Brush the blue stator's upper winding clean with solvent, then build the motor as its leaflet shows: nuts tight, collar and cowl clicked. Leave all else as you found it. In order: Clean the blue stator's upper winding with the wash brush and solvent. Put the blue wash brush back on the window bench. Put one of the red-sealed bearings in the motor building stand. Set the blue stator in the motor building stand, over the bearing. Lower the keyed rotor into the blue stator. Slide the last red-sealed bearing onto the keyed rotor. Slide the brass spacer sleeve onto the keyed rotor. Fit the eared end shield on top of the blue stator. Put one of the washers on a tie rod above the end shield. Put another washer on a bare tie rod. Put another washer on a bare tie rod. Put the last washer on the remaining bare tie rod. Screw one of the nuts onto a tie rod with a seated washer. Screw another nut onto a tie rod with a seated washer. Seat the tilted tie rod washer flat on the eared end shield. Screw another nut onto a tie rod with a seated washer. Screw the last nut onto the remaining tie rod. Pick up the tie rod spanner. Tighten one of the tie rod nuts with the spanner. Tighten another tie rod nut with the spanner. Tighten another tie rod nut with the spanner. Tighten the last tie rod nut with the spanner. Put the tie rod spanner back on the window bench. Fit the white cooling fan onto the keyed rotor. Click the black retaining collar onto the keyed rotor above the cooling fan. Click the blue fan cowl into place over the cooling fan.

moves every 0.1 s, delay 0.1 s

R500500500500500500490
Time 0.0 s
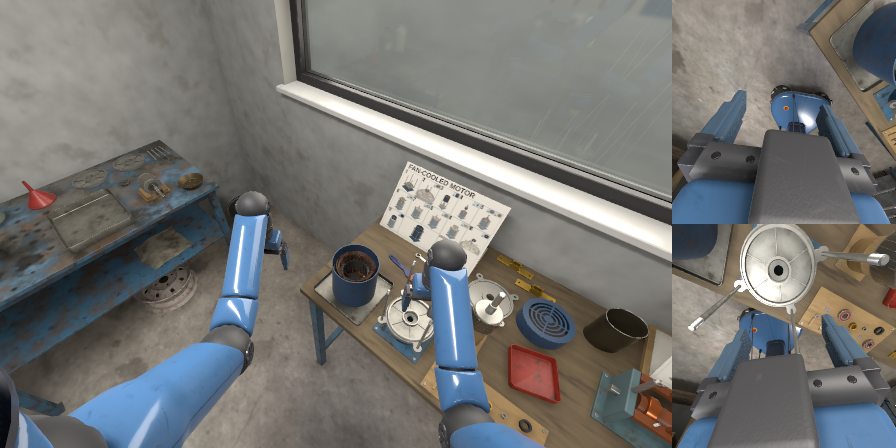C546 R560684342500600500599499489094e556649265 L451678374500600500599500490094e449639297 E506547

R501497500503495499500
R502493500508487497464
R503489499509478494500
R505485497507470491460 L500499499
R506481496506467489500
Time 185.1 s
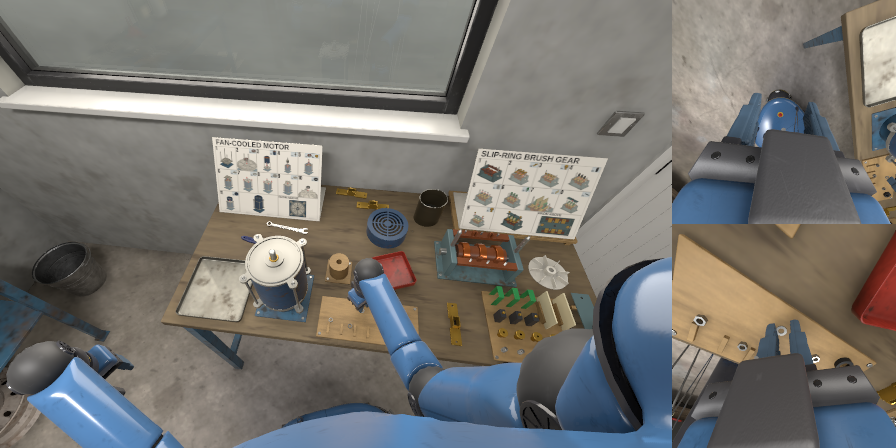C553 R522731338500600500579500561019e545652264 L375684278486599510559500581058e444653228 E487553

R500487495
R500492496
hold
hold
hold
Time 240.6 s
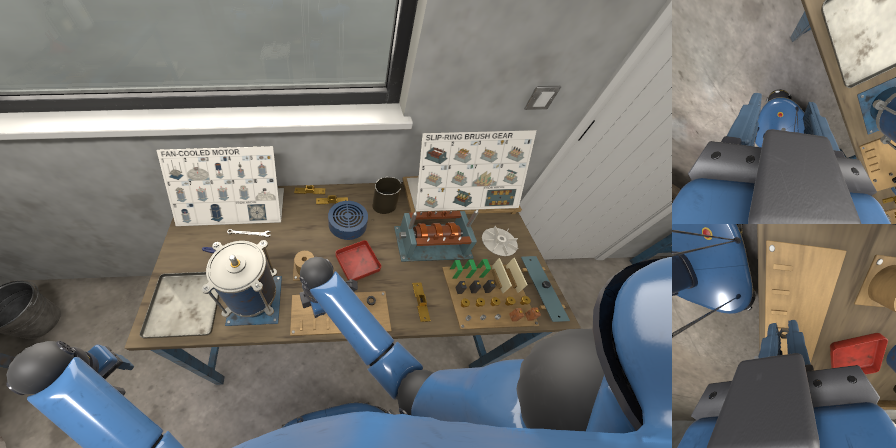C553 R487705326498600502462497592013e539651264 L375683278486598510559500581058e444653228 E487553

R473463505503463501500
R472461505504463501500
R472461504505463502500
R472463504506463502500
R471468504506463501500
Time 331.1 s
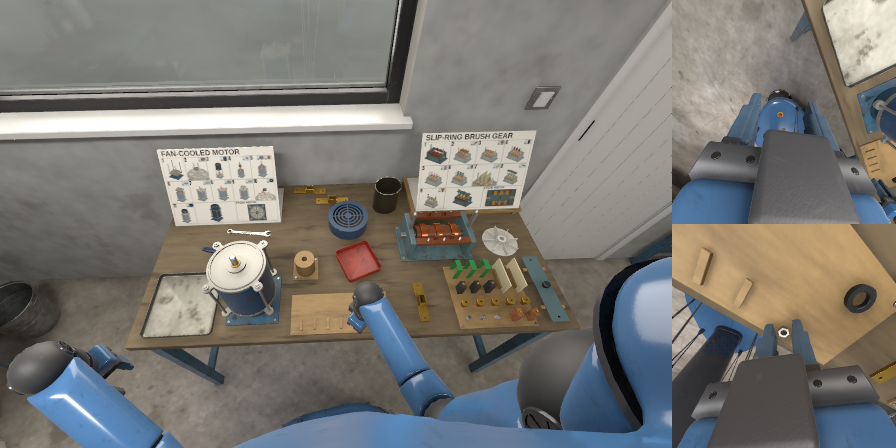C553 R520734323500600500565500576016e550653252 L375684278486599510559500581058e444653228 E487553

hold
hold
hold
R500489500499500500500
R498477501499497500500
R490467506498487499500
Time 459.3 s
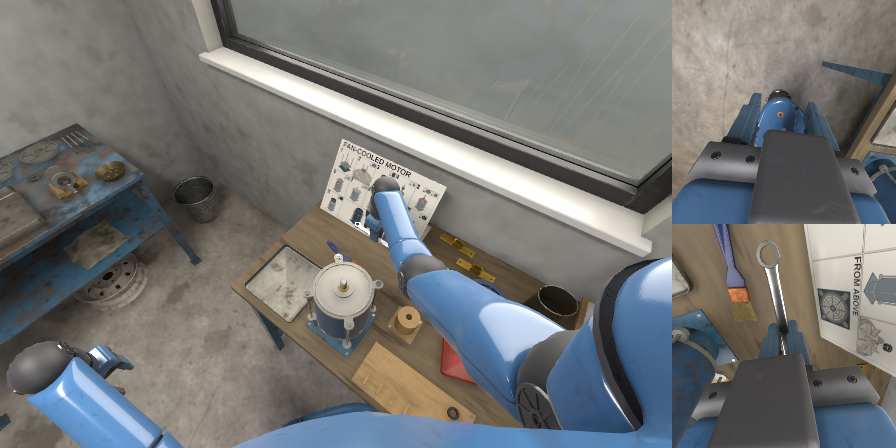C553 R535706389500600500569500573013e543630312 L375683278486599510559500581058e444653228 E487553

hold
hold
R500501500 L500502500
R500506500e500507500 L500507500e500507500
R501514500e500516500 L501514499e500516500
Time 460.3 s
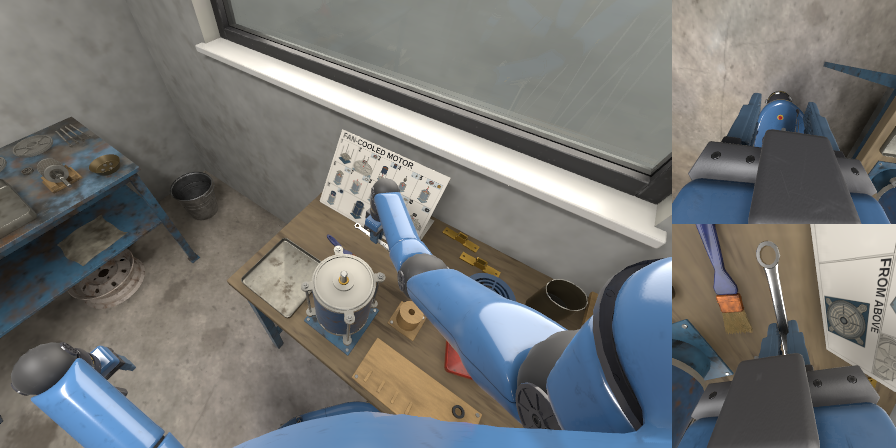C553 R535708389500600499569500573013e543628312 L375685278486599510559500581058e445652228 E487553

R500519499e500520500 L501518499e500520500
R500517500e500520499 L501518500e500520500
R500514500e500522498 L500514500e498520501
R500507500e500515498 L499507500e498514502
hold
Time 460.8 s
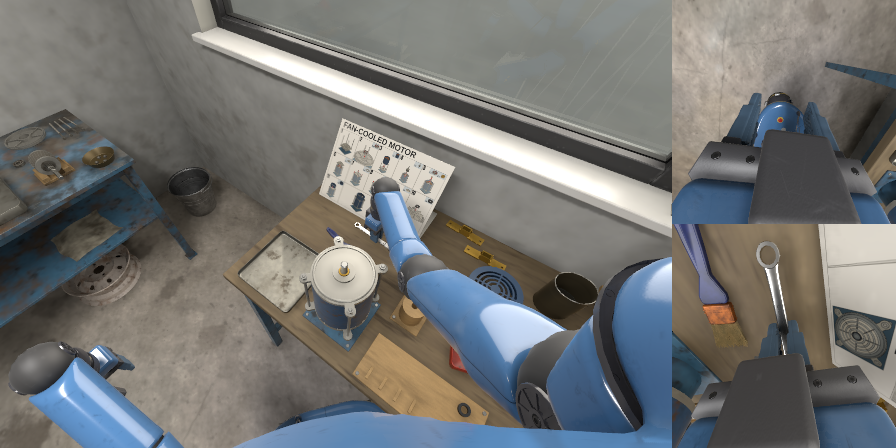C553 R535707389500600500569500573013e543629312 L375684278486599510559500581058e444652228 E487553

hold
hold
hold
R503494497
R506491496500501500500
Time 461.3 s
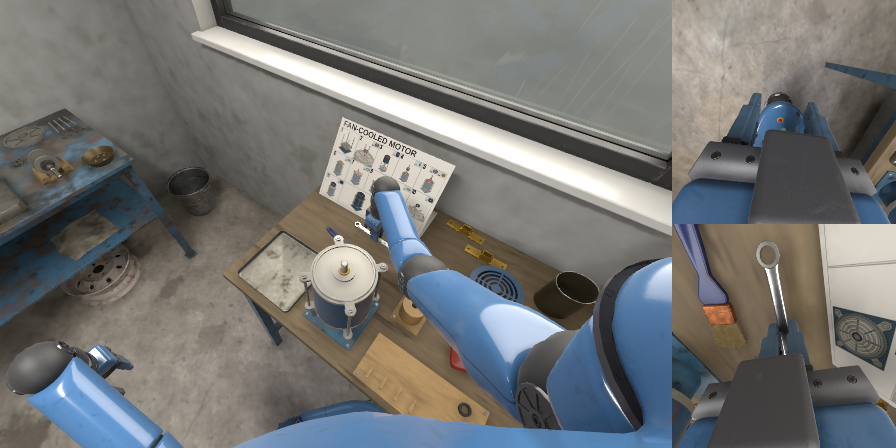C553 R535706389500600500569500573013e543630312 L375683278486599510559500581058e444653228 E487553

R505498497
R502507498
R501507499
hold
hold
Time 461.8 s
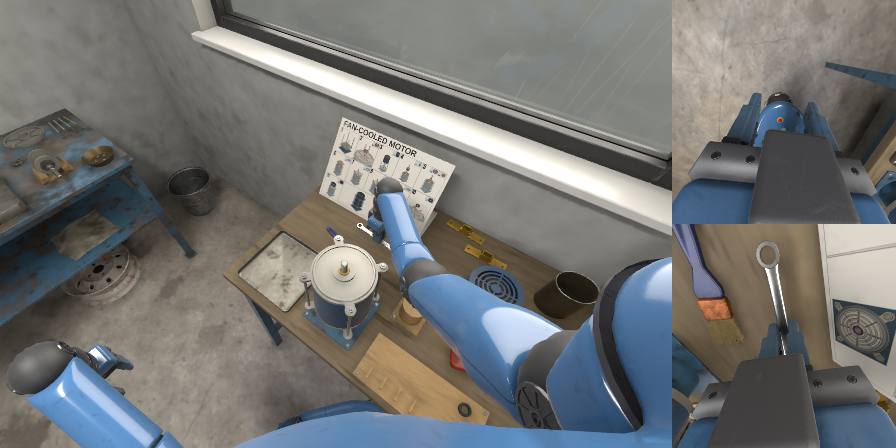C553 R537706388500600499569500572013e544631310 L375684278486599510559500581058e444653228 E487553

hold
R499504500
R499509500
R499511501501500500500
R500511501
R500510500
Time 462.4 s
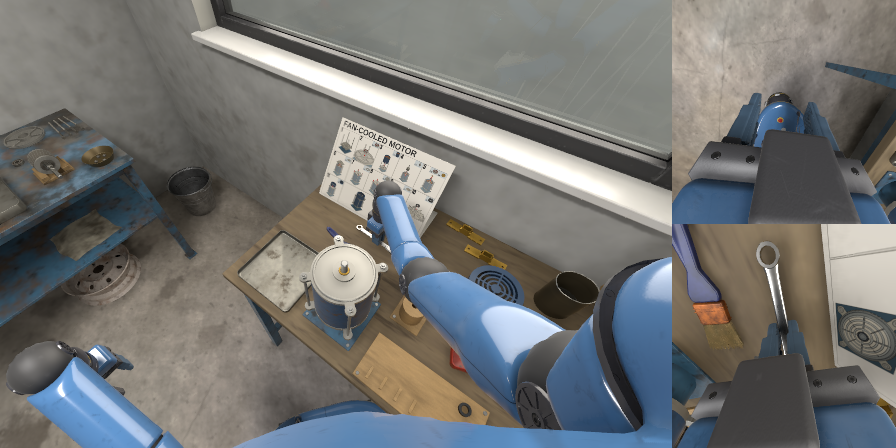C553 R536710388500600500569500572013e544631311 L375684278486599510559500581058e444653228 E487553

R500508500
R500505500
R500504499500500500516
hold
hold
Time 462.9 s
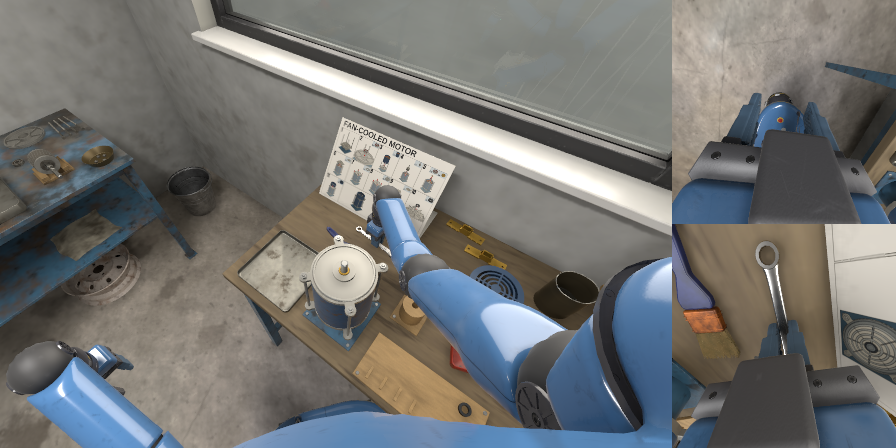C553 R536713388500600501569500572013e544629312 L375684278486599510559500581058e444653229 E487553

hold
hold
hold
R501489500
R501477500499500500500
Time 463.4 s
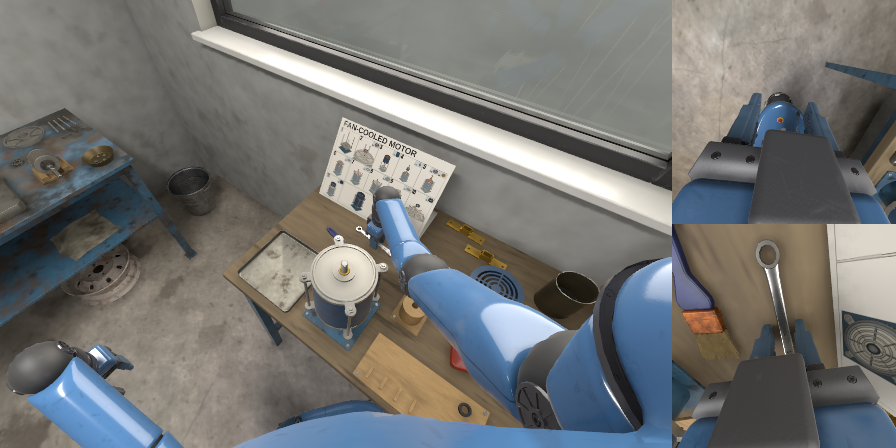C553 R536713388500600500569500572029e544629312 L375684278486599510559500581058e444653228 E487553

R500465500499500500503
R500454501499500500506
R500449500
R500451499
R500462499500500500500
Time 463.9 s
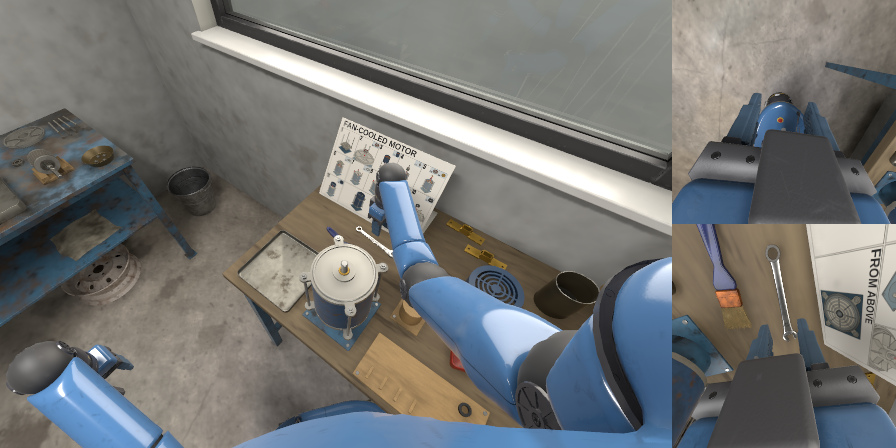C553 R537691388500600500570500572035e544632309 L375684278486599510559500581058e444653228 E487553

R500474500
R500487500500500500500
hold
hold
hold
R500499500 B500500499
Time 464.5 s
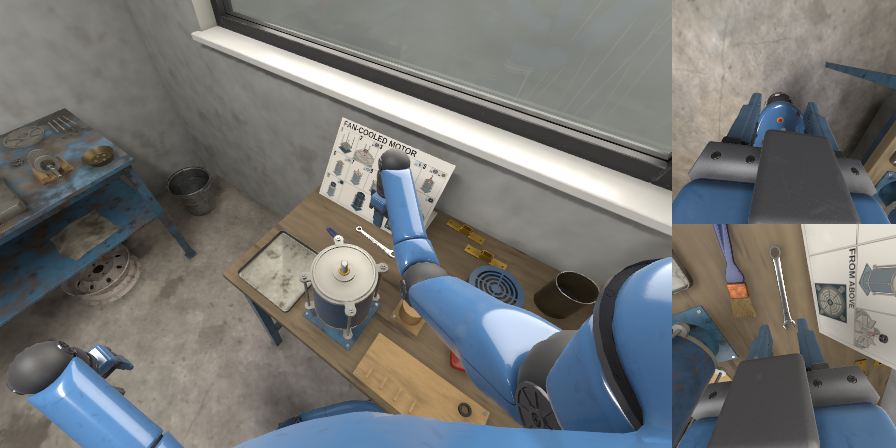C553 R536681388500600500570500572035e544632309 L375684278486599510559500581058e444653228 E487553

B497497492
B491493480
B484488466
L504497498 B479484453
B474480443
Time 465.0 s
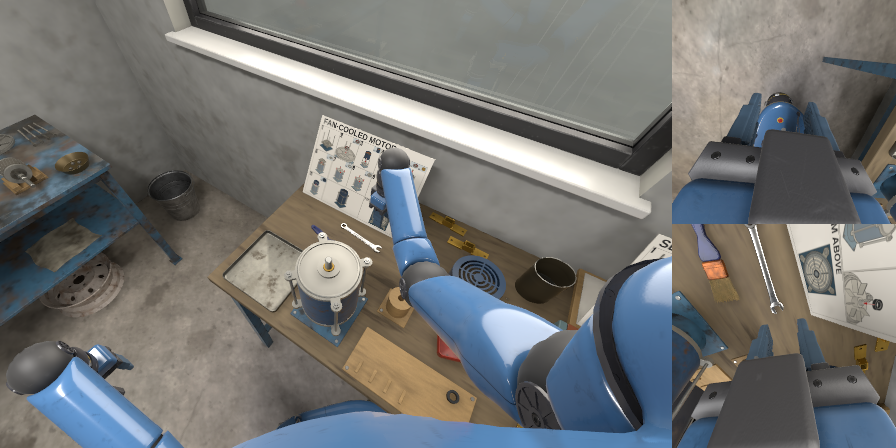C553 R537681388500600500570500572035e543632310 L376684278486599510559500581058e444653227 E487553

B471478435
B469476430
B468476428
B468477429
B470479434
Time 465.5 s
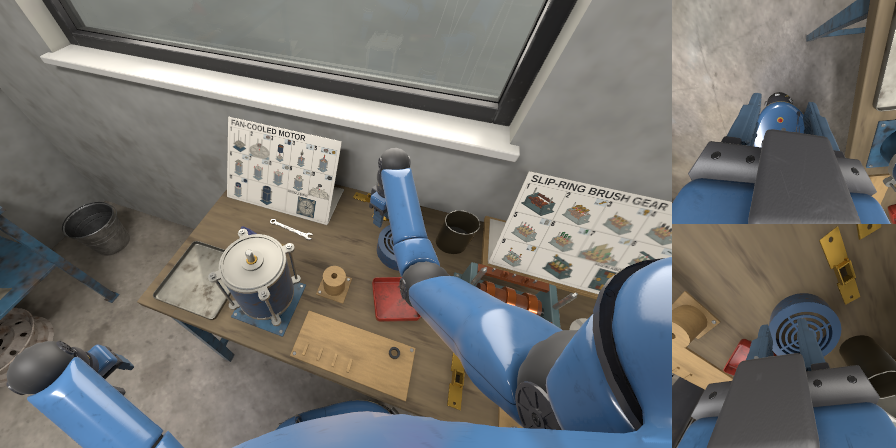C553 R536681388500600500570500572035e540632311 L375683278486599510559501581058e442653228 E487553

B474481441
B479484451
B484488464
B490492478
hold
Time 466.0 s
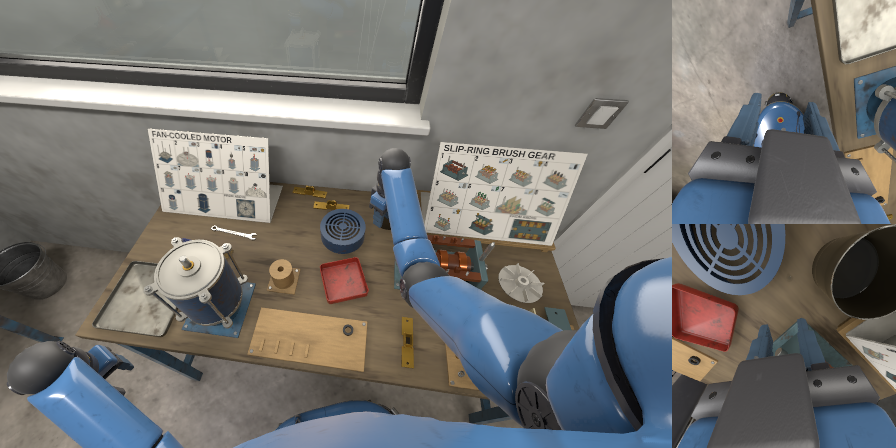C552 R536681388499600500570500572035e542632310 L374683278485598510559501581058e442653229 E487553

hold
hold
hold
hold
hold
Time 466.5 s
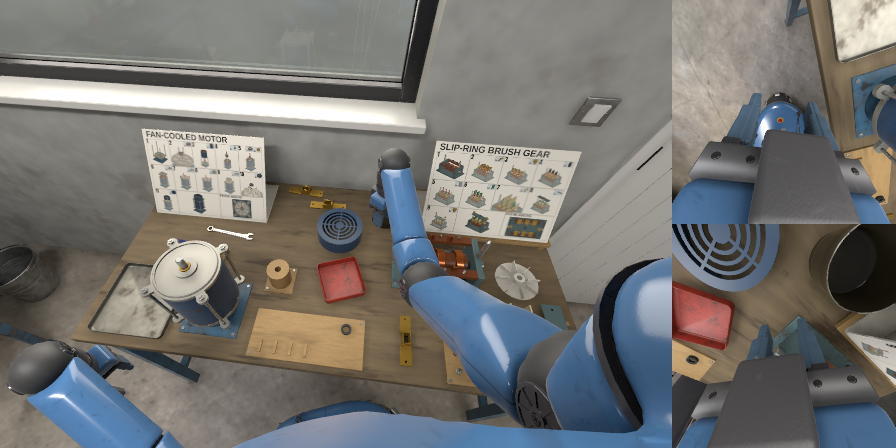C553 R537681388500600500570500572035e545632309 L375684278486599510559500581058e445653228 E487553

hold
hold
hold
R501490505508506501500
R505478509516514503500
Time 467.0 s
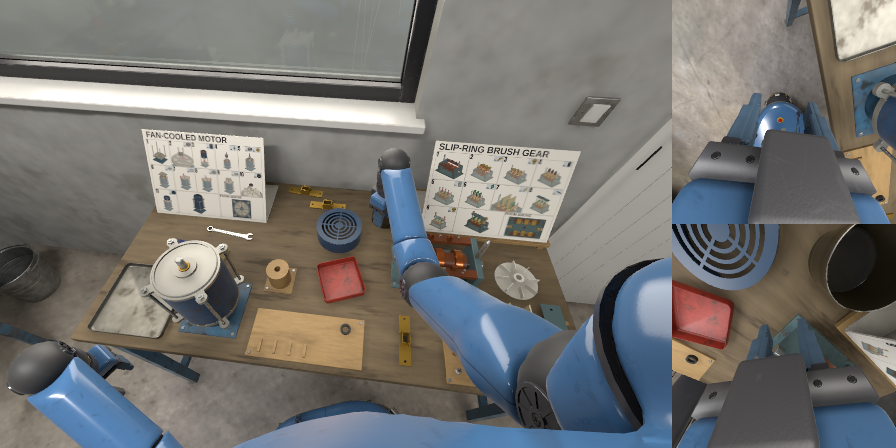C553 R537681388500600502570499571035e544632309 L375684278486599510559500581058e444653228 E487553

R513465508516524504500
R522458506513531506500
R536462500507533506500
R548472491501532505500
R555482485499529504500
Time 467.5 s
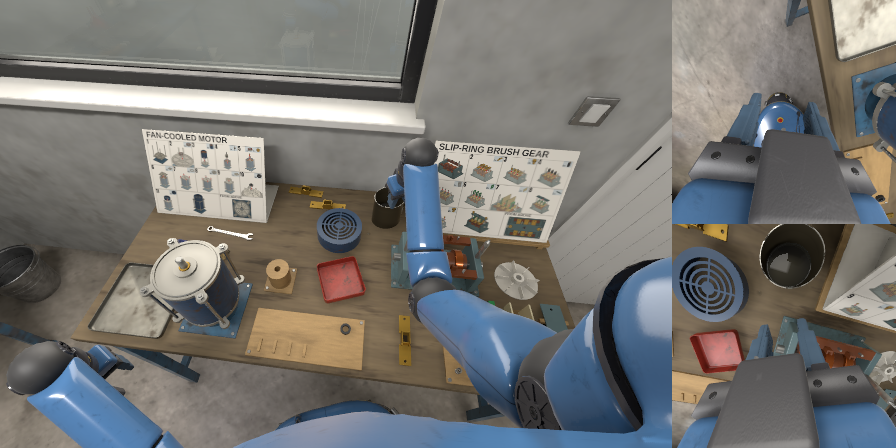C552 R549662391500597525596494526035e549637303 L375684278486599510559500581058e444653229 E487553

R557490482500525503500
R558495479501522502500
R558498478501521502500
R558501478501520501500
R557503478500519501500
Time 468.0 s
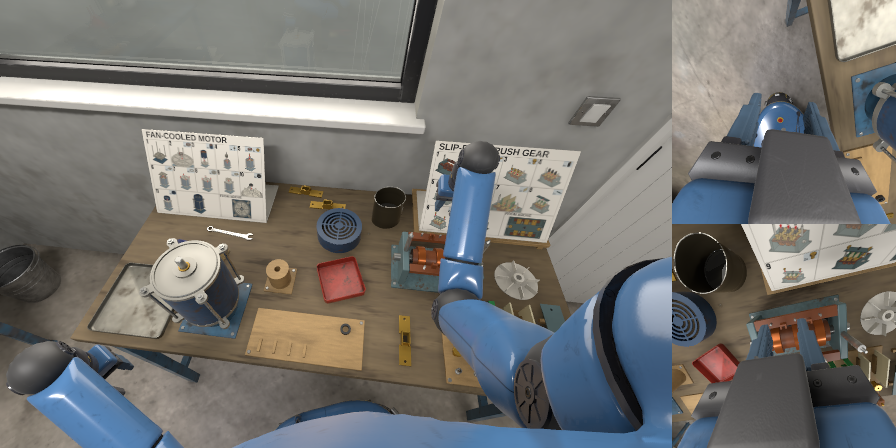C553 R581658380505597525598500480035e560639298 L375684278486599510559500581058e444653228 E487553

R556507477500518501500
R557509477500518501500
R556511478499517501500
R555514477498517501500
R554518477496517502500
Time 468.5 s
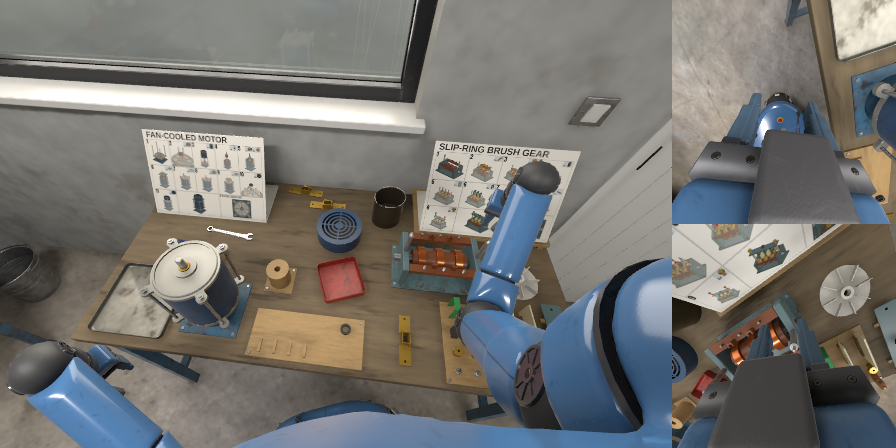C553 R612663367511597521586502449035e570641292 L375684278486599510559500581058e444653228 E487553

R552523478495517504500
R547530479494517505500
R543536480492516506500
R536543483492514507500
R528548487493511507500
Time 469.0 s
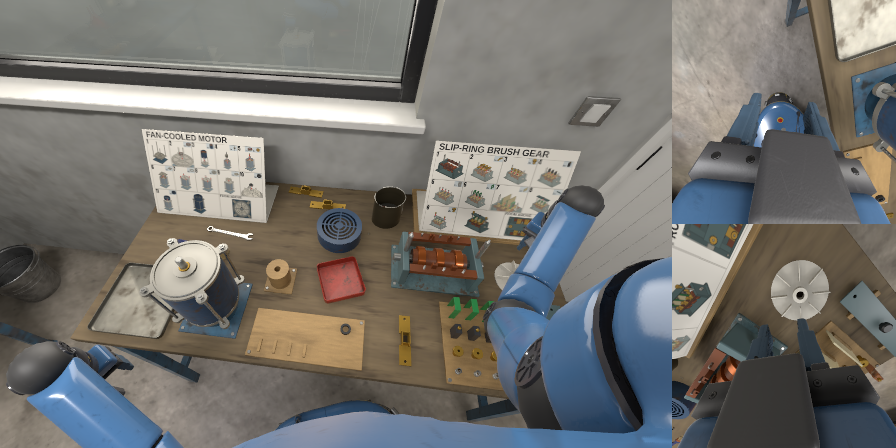C553 R638679355506600507565501424035e583637291 L375684278486599510559500581058e444653228 E487553

R517547491495507504500
R508541496497504501500
R502531499
R499521500500500500500
R499510501
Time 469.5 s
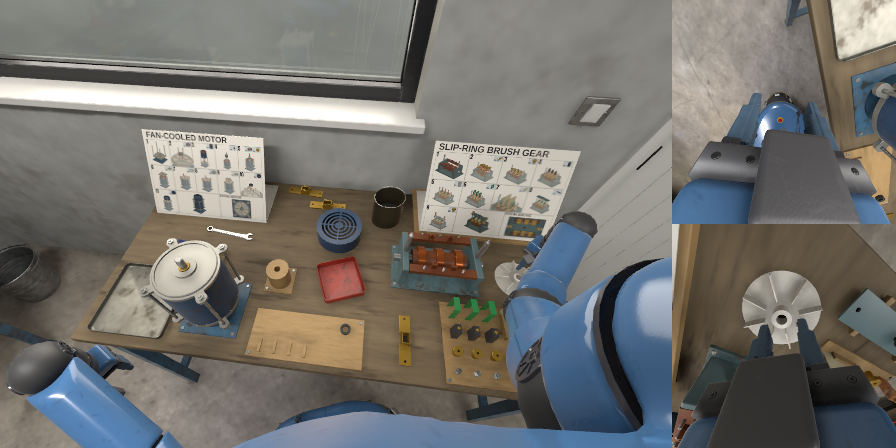C553 R645701351500600499557499418035e590631294 L375684278486599510559500581058e444653228 E487553

R500503501
hold
hold
R499507501500499500500
R498514501501498500500
R498516501501498500500
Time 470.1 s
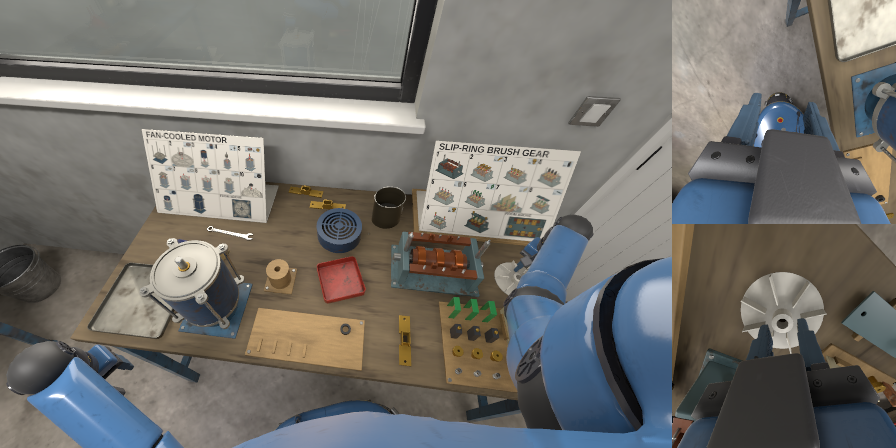C553 R645704352500600500558500418035e591630295 L375684278486599510559500581058e444653228 E487553

R499515500
R500511500
R500508500
R500504500
hold
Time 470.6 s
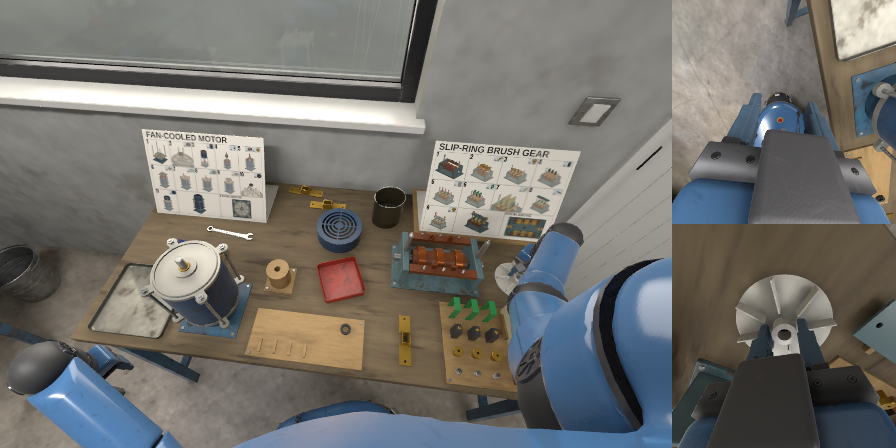C553 R644711352500600500559500420035e592629296 L375684278486599510559500581058e444653228 E487553

hold
R500500500500499500490
R500500500500499500490
R500500500500500500465
hold
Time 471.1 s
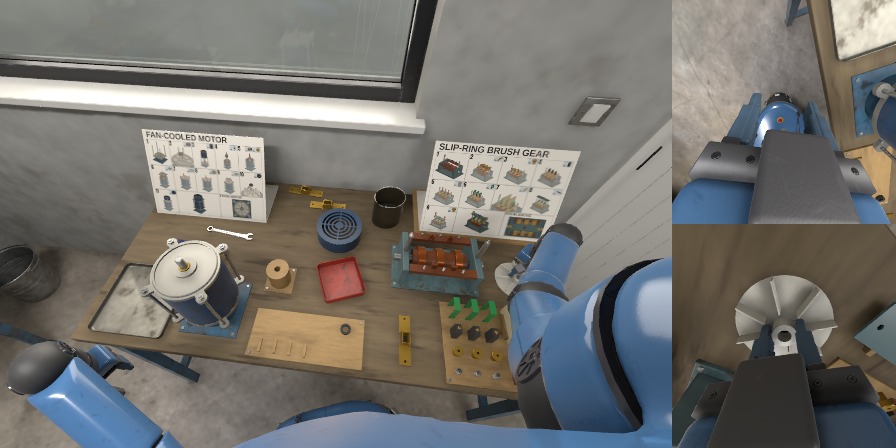C553 R644711352500600500560500420031e592629297 L375684278486599510559500581058e444653228 E487553

hold
hold
hold
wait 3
R500490500500500499500
R500478500502500498500
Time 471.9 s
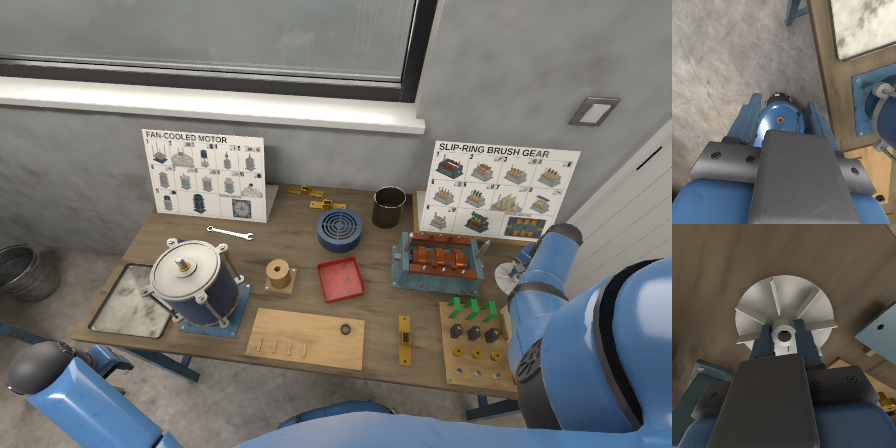C553 R644711352500600500560500420030e592628297 L375684278486599510559500581058e444653228 E487553

R499469498504498496500
R498463495506496494500
R495458489507493492500
R492456482507489491500
R486457474505484491500
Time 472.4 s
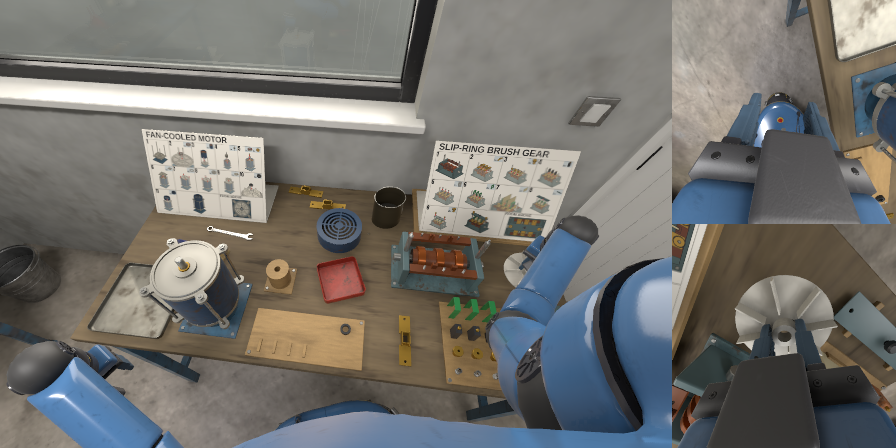C553 R643692349511599511566501425030e583639287 L375684278486599510559500581058e444653228 E487553

R480459468503480491500
R474464464501478490500
R468468463499476490500
R462473465498475492500
R457478468497475493500
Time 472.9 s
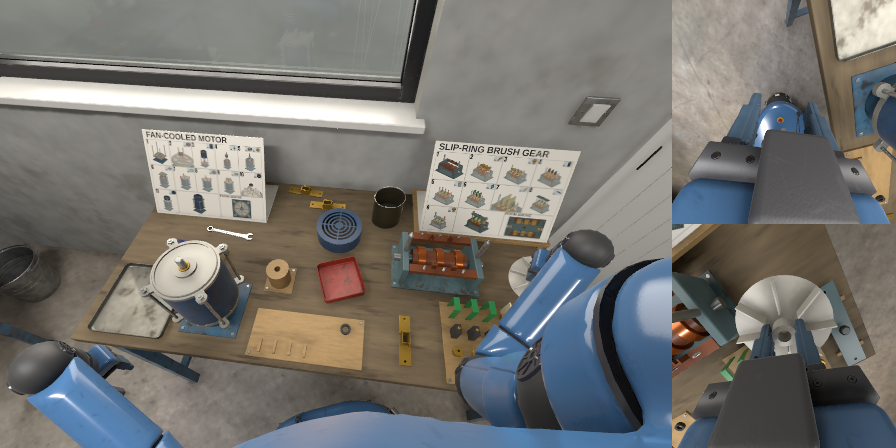C553 R629671331522595522590489457030e567649269 L375684278486599510559500581058e444653228 E487553

R451483474497476494500
R446486481498478495500
R443489490499481497500
R440492498501484499500
R439494506502487501500
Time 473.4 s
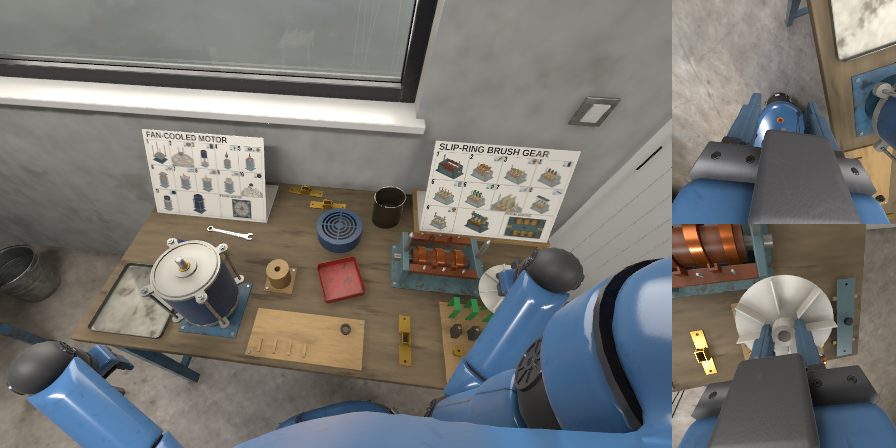C553 R601663321521594528598479495030e551653253 L375684278486599510559500581058e444653228 E487553

R440496511503488503500
R440497515503490505500
R440497518503492507500
R441498520503493507500
R441498521502494507500
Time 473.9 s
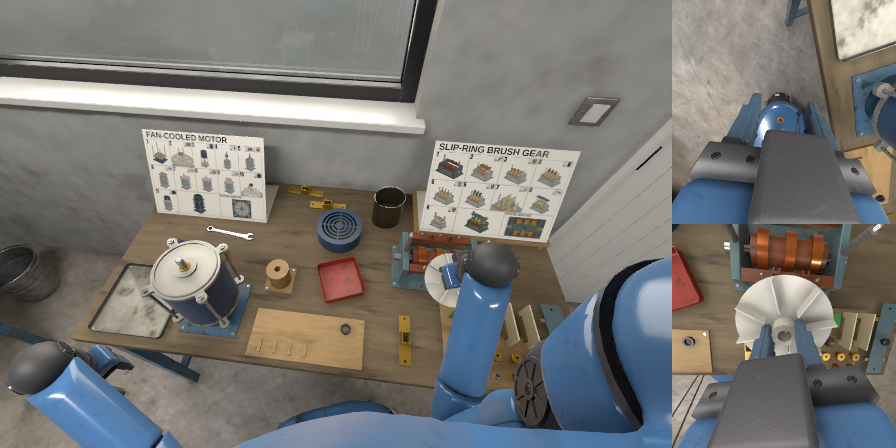C553 R568660328510593536598485512030e548653244 L375684278486599510559500581058e444653228 E487553

R441498521502494507500
R441498522501495508500
R441498522500495508500
R441497521500495507500
R441496520500496506500
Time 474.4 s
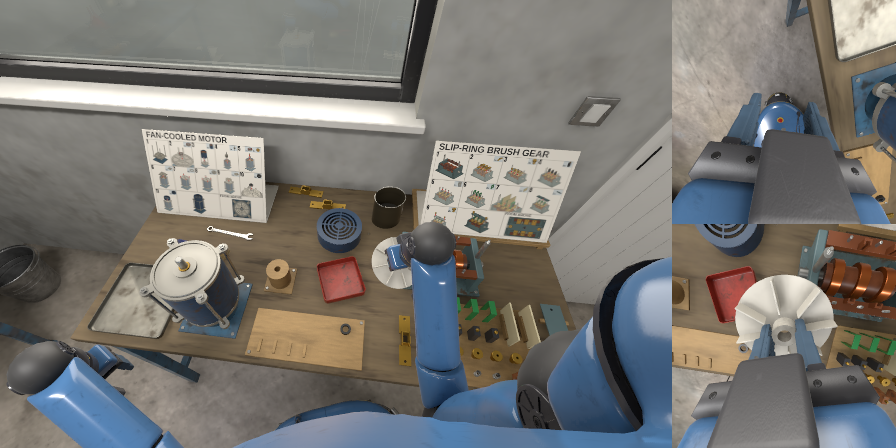C553 R536659340495593538598497522030e549653253 L375684278486599510559500581058e444653228 E487553

R441496519499496506500
R440495518499495505500
R440494517499495504500
R440493514499495504500
R440492512499494504500
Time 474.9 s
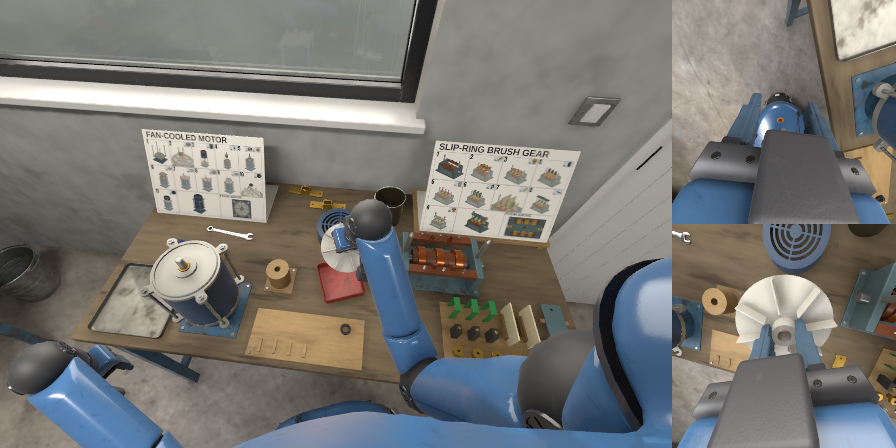C553 R504657350485592535596505529030e542651269 L375684278486599510559500581058e444653228 E487553

R439490509499494503500
R439489505498493502500
R440488502498492502500
R440486499499491501500
R440485495499491500500
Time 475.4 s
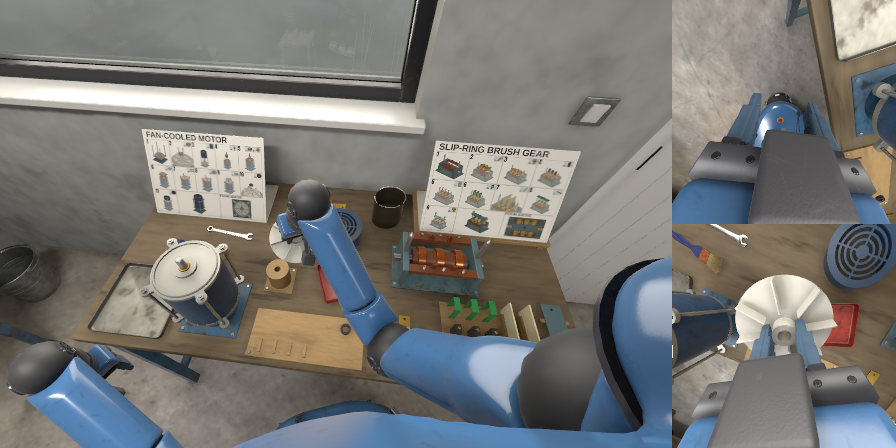C553 R471651353477593530591509541030e527644283 L375684278486599510559500581058e444653228 E487553

R441484492499490500500
R442483489498489499500
R442483486498489498500
R444483483498489498500
R445483481497488497500
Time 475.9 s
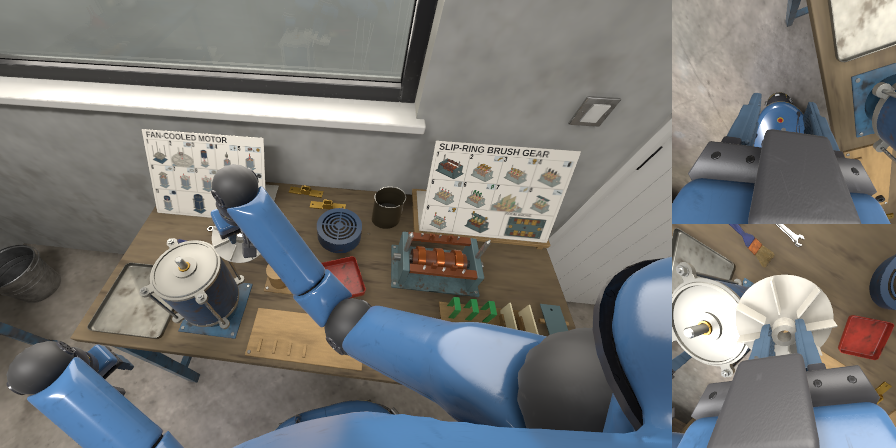C553 R440643348475594522582508557030e507632290 L375684278486599510559500581058e444653228 E487553

R446485478496487494500
R449487476495487492500
R458493478494488489500
R468499481493491487500
R481505486492494488500
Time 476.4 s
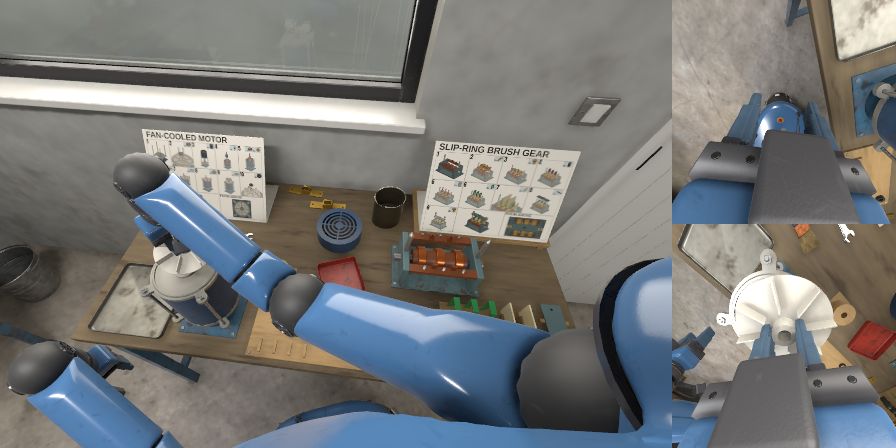C553 R413637336487599508567503574030e486612292 L375684278486599510559500581058e444653228 E487553

R493509492493497490500
R499507497496499494500
hold
R501499500
hold
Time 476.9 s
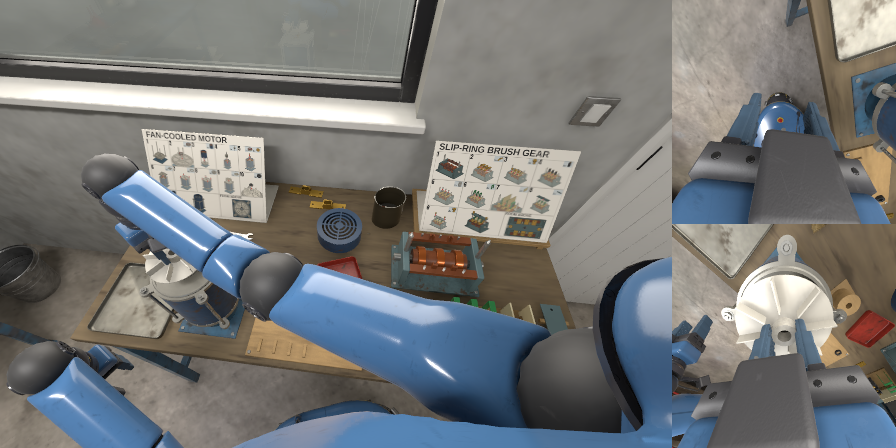C553 R410640333500600500564501576030e478598293 L375684278486599510559500581058e444653228 E487553

hold
R501501499
R502503499
R503503498
R503503498
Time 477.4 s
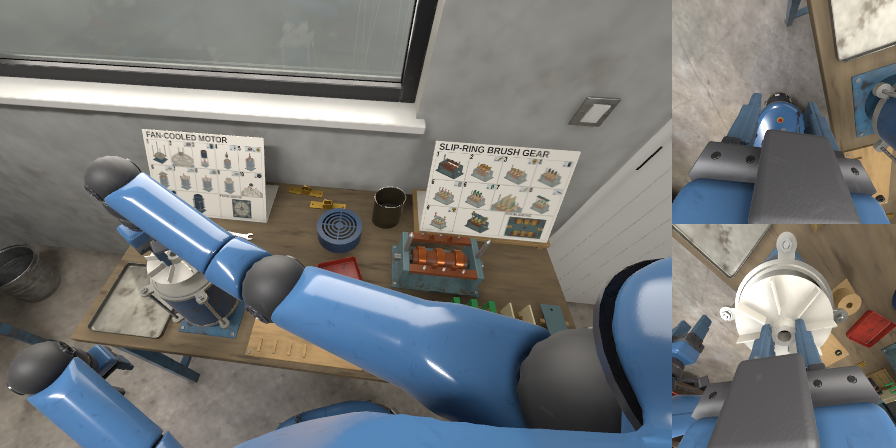C553 R410641333500600500565500576030e478599293 L375684278486599510559500581058e444653228 E487553

R502505498
R501505499
R500505500
R500505500
R501505500
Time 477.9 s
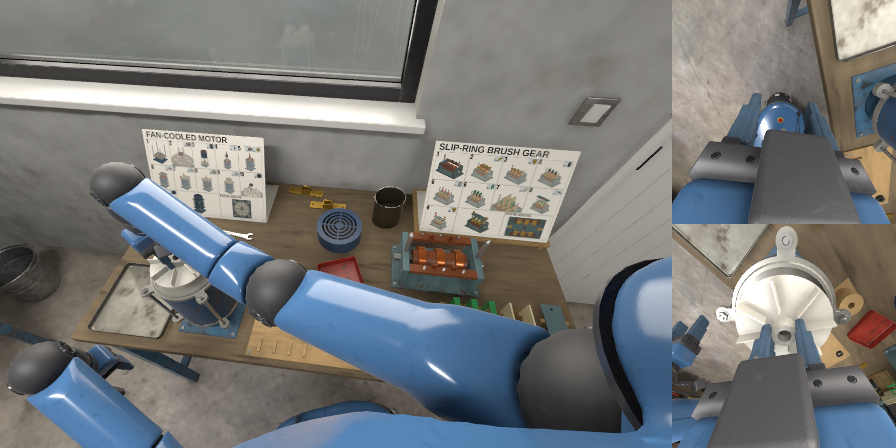C553 R411644332500600500565500576030e479601293 L375684278486599510559500581058e444653228 E487553

R501505500
R500505500
R500505500
R501505500
R501505500
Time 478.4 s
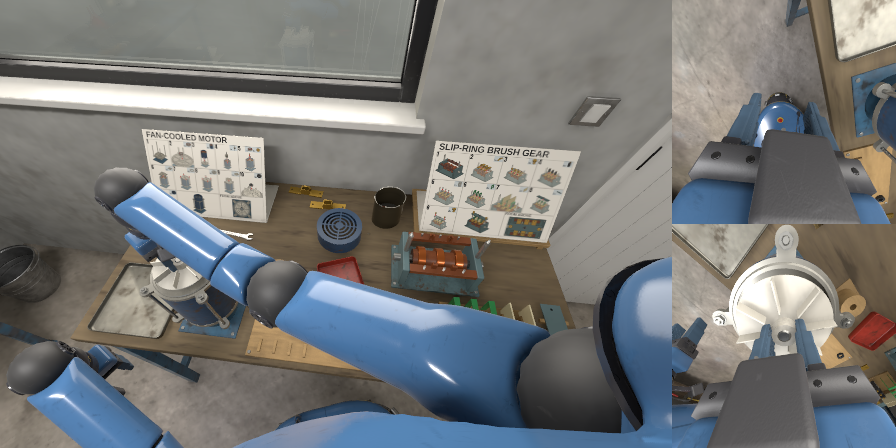C553 R411647332500600500565500576030e479602293 L375684278486599510559500581058e444653228 E487553

R500505500500500500510
R500504500500500499505
R501501500
R501500500500500500500
hold
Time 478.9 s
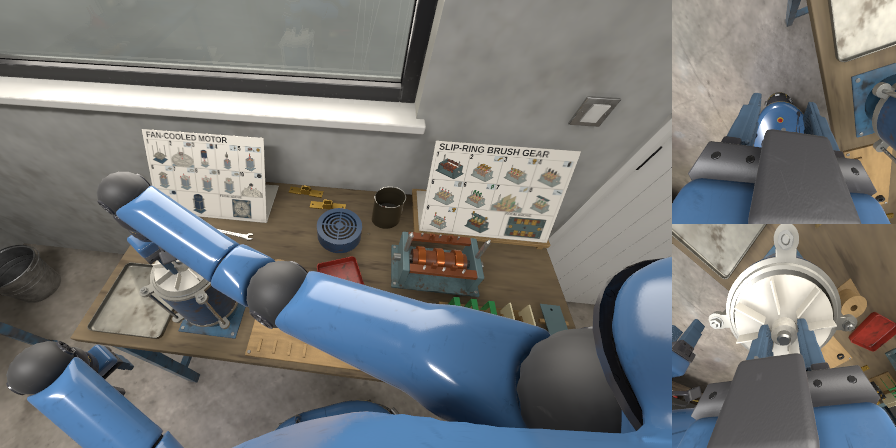C553 R411649332500600500565500576035e479602293 L375684278486599510559500581058e444653228 E487553

hold
R500490500
R500480500501500501500
R501477501504500506500
R505482501507500511500
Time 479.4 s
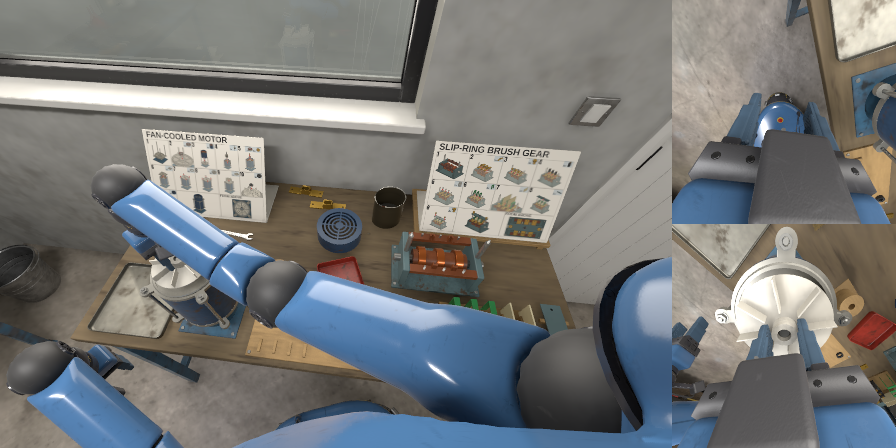C553 R411643332498600501565500576035e479602292 L375684278486599510559500581058e445653228 E487553

R513488500508501514500
R523492499508501515503
R536499498508502513500
R546507496508503511504
R552515495506503508500
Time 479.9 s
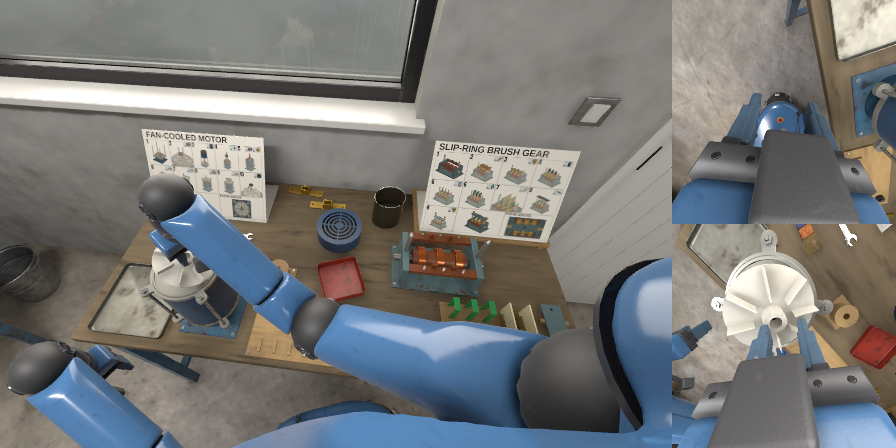C553 R423639332474595517566505575035e493624287 L375684278486599510559500581058e444653228 E487553

R554521495504503504504
R554528495501503500500
R552533495499504498500
R549539495497504495500
R546544495495504492500
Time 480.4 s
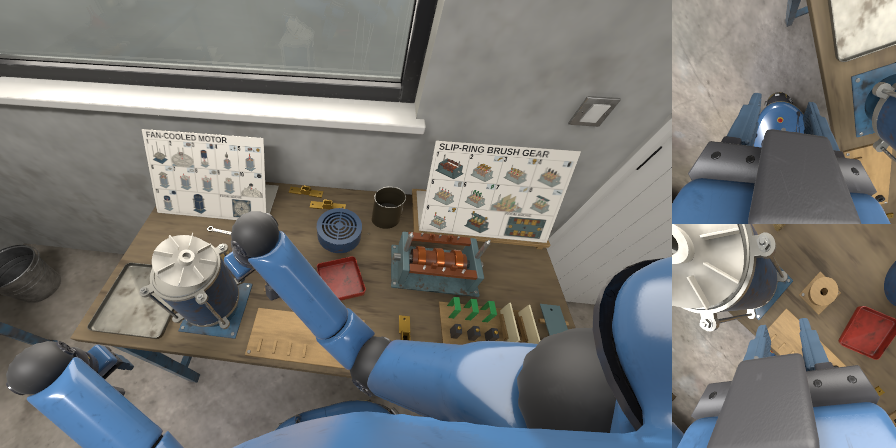C553 R452653329471593522570505571040e518644276 L375684278486599510559500581058e444653228 E487553

R542546495493504490500
R541548494491504489504
R541548492490505489500
R542546489490505489500
R545539486492505491500
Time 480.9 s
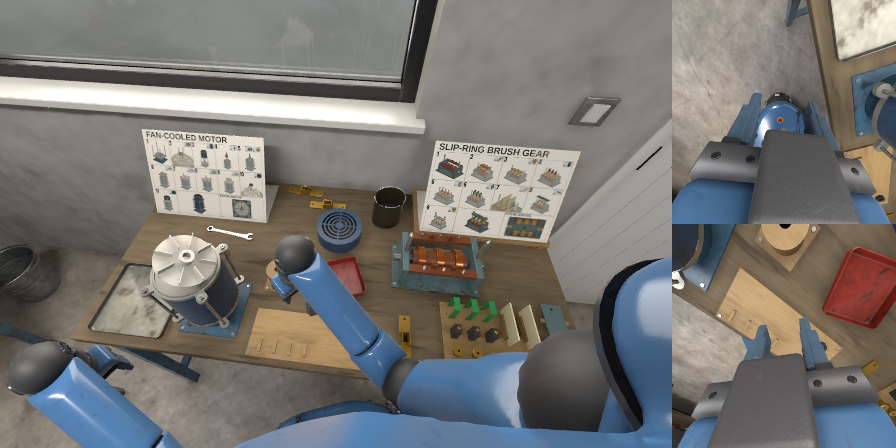C553 R476679325490599509577502564042e533650268 L375684278486599510559500581058e444653228 E487553

R549533484494506493500
R551527482496506495500
R550522482498505497500
R540518485499504499500
R527516489500503500500
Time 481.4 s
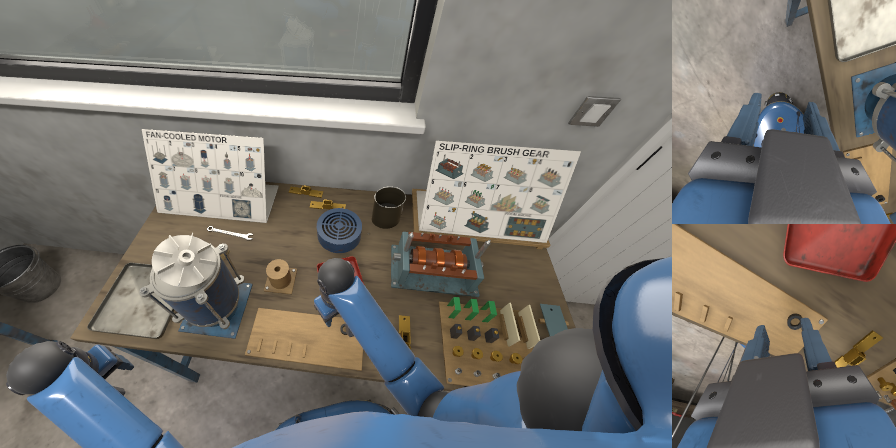C553 R502695316500600500583500556044e547653255 L375684278486599510559500581058e444653228 E487553

R513517495
R504517499
R500510500
hold
hold
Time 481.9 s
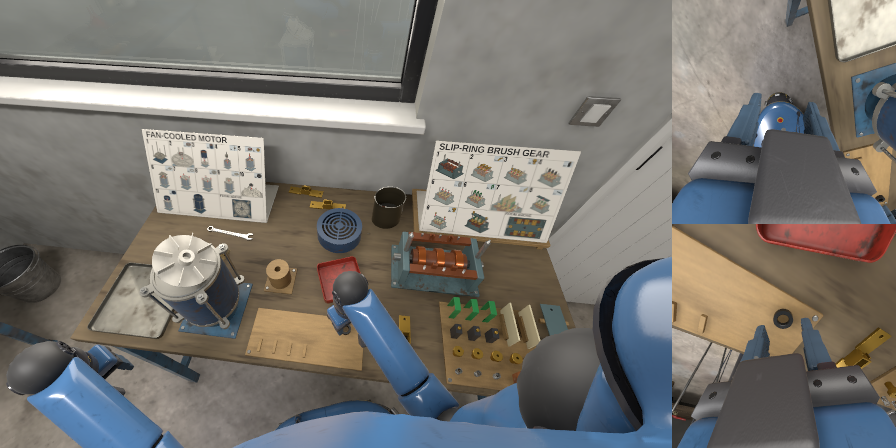C553 R508703314500600500584500555044e552653248 L375684278486599510559500581058e444653228 E487553

hold
R500507500500501500500
R499515500
R499517500
R499514500
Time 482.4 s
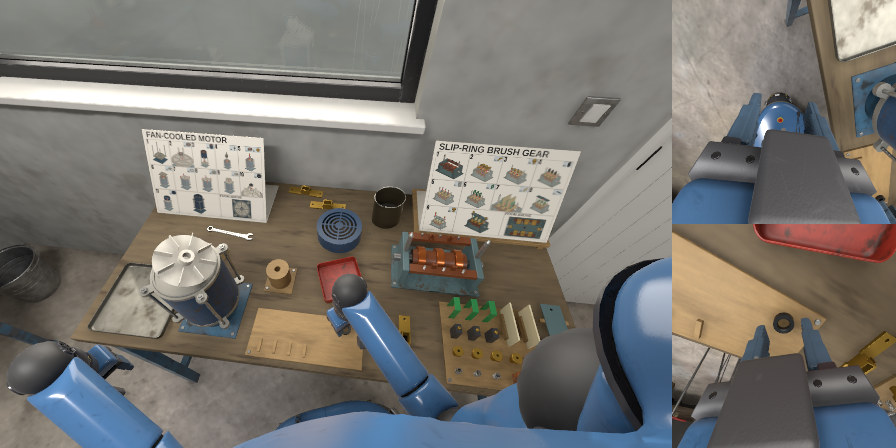C553 R507707314500600500584500554044e552653248 L375684278486599510559500581058e444653228 E487553

R500511500
R501507500
R500503500
hold
hold
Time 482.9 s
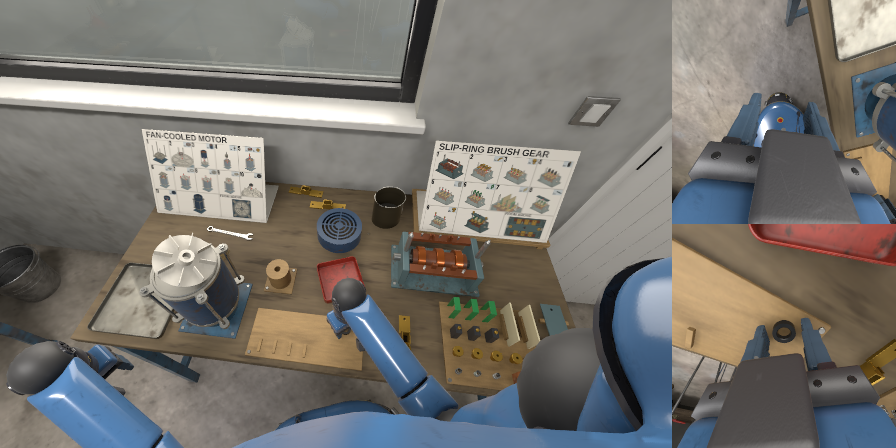C553 R507711314500600500584500554044e552653248 L375684278486599510559500581058e444653228 E487553

R500500500500500500460
R500500500500500500460
R500500500500500500460
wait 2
R501499500500500500460
hold
R500500500
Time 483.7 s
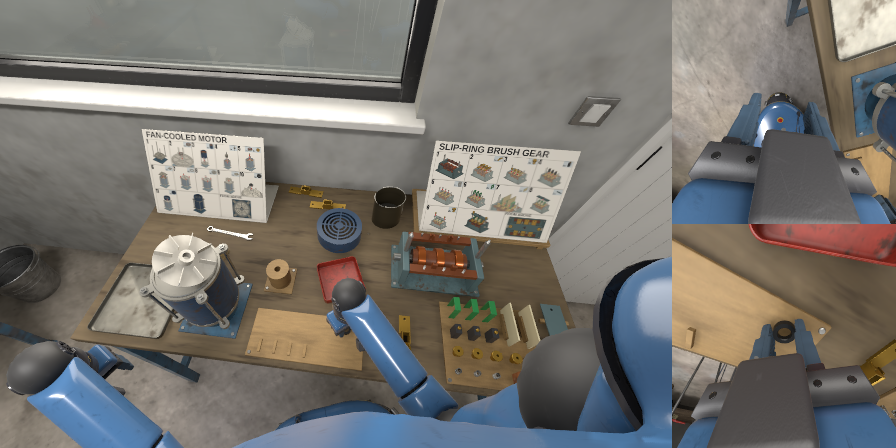C553 R507711314500600500584500554029e552653248 L375684278486599510559500581058e444653228 E487553

hold
hold
hold
R500490500
R497479501
R484473505500498500500
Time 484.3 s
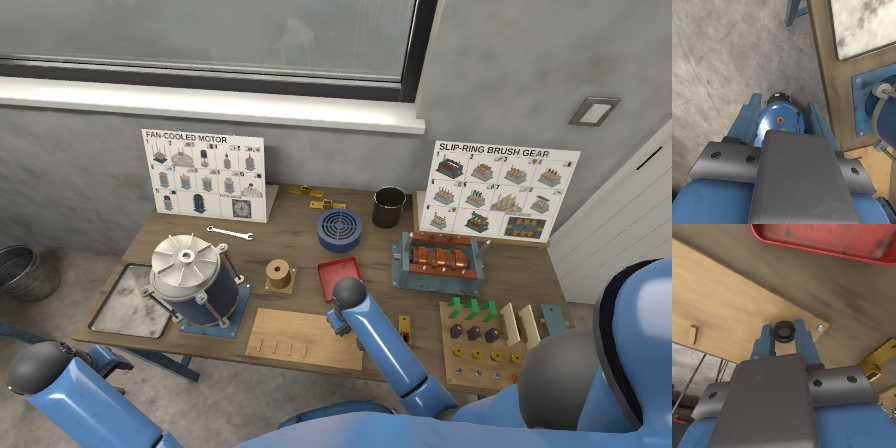C553 R507708314500600500584500554029e552653248 L375684278486599510559500581058e444653228 E487553

R471471510499495499500
R459472514499493499500
R451472516500492501500
R450469516502492503500
R452465515504492505500
